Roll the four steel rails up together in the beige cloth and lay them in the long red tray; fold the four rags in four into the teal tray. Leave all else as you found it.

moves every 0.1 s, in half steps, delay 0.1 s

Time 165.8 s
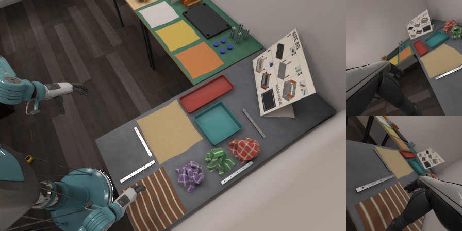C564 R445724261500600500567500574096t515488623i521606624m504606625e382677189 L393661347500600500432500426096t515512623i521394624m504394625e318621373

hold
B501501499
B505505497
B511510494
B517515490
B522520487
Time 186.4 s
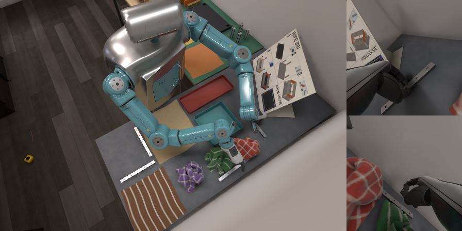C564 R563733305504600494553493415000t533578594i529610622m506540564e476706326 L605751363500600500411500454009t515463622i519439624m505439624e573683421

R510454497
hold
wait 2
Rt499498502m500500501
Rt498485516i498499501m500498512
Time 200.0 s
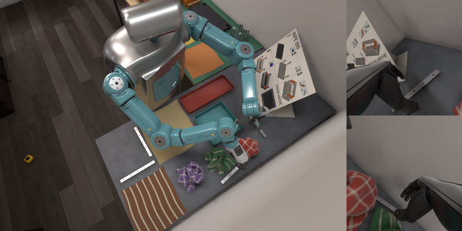C564 R565725304504600495556494418035t515522624i521572625m504572625e479701325 L604740363500600500411500454045t516495623i516414620m506456575e575678422

L500506500t499495490i499504492
L500506500t500495491i500504493
L500506500t500494491i501505494
L500506500t501495494i501504497
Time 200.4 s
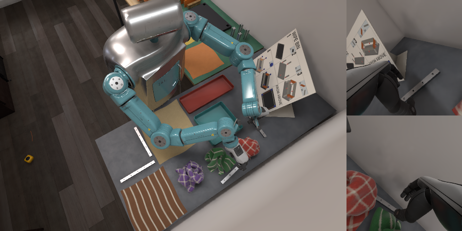C564 R565725304504600495556494418035t515522624i521572625m504572625e479701325 L604741363500600500411500454034t515488611i516421609m506456575e575679422

L500506500t501495496i501505499
L500504500t501495498
L500504500i501505500
L500506500t500495499i500504500
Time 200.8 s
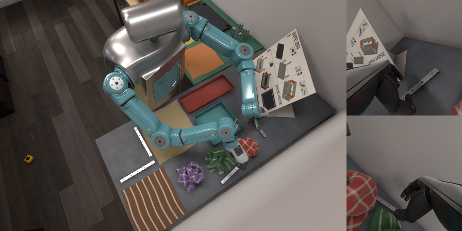C564 R565725304504600495556494418035t515522624i521572625m504572625e479701325 L604742362500600500411500454026t516482607i517426608m506456575e575679422

L500506500t500496499i500505500
L500506500i500505500
L498504499t501498500
Li500502500
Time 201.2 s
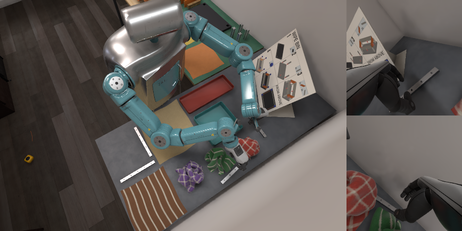C564 R565725304504600495556494418035t515522624i521572625m504572625e479701325 L604743362500600500411500454019t516478606i517432608m506456575e574680422

L500502500t501497500
Lt500499499i501502499m500500499
L500500500t500496499i501505498m500500497
L500502500t499500500i500501500m500501500
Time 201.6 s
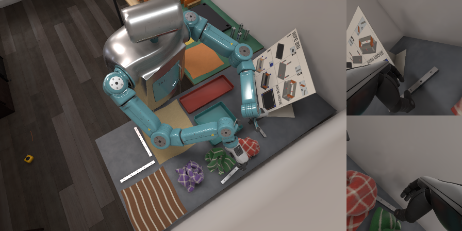C564 R565725304504600495556494418035t515522624i521572625m504572625e479701325 L604744362500600500411500454016t517476606i518433607m506456574e574680422

L503514503t500498500i500501500m500500499
L506530507t500499501i499497501m500500502
L508536507
L506534507e497510503
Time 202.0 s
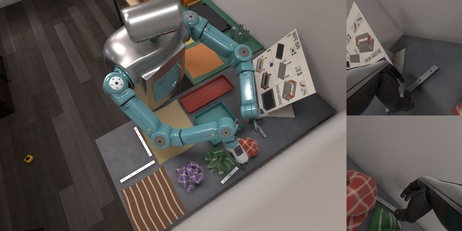C564 R565725304504600495556494418035t515522624i521572625m504572625e479701325 L605748363500600500411500454013t517473606i517434607m506457574e574682422

L505526504498502499500e499506502
L503520503
L501516503
L500514500
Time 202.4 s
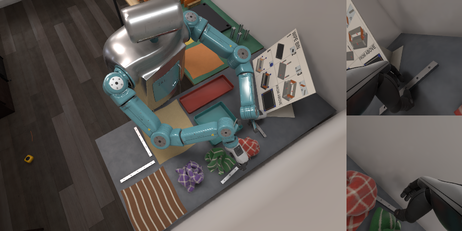C564 R565725304504600495556493418035t515522624i521572625m504572625e479701325 L606753364500600500411500454014t517473607i517432608m506457574e573684422

L500514500
L500514500
hold
Lt500501500
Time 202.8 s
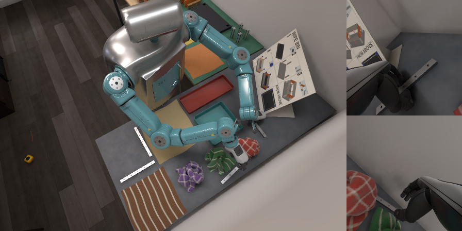C564 R565725304504600495556493418035t515522624i521572625m504572625e479701325 L606755364500600499411500454014t517473606i517433607m506457574e572685422

L500506500
hold
R500500500 Lt501498500i500502501
Lt501495500i500504501
hold
Lt500500501i500504501
Lt500503501i501504501
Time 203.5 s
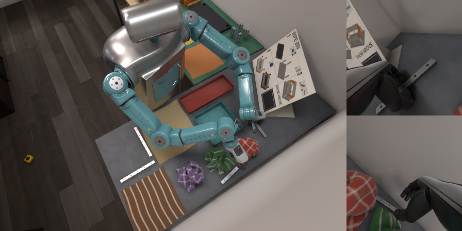C564 R565725304504600495556493418035t515522624i521572625m504572625e479701325 L606755364500600499411500454009t517470606i518436607m506457574e573685422

Lt500503500i501504501
Li500504501
Li500504500
Li500504500
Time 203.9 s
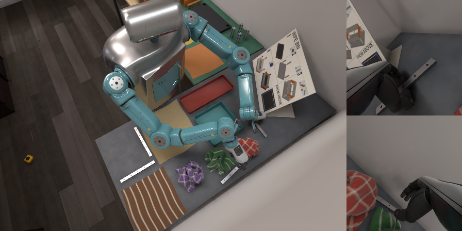C564 R565725304504600495556494418035t515522624i521572625m504572625e479701325 L607755364501600499411500454009t517473606i518440607m506457574e573685422

Li500504500
Li500504501
Lt500499500i500500501
Lt500497499i500501499m500500498
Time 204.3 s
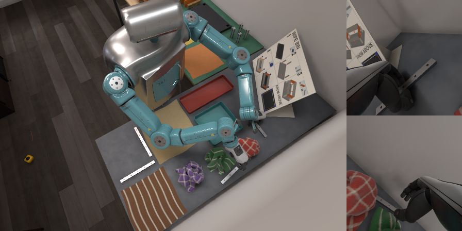C564 R565725304504600495556493418035t515522624i521572625m504572625e479701325 L607755364501600499411500454007t517472606i519444607m506457574e573685422

Lt500495498i500502498m500500497
Lt500495498i500503498m500500497
Li501504499m500500497
Lm500500497
Lm500500497
